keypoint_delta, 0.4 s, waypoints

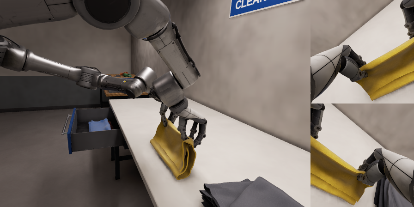R 136 296 627, 0 100 0, 94 0 34, 3, tips 16 35 134, 26 55 136, 4 54 136, -12 52 131. L 72 295 809, 0 100 -1, -94 0 -33, 4, tips 16 -34 135, 28 -54 135, 10 -56 138, -12 -53 132. Base. Camera 1227, 1 24 97, 100 -3 0

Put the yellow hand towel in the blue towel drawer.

R468449490504499500495499497t504531487i495481492m502489494r500500500 L468449489505500502496500499t504466487i493516493m496514493r500502499 B500500500
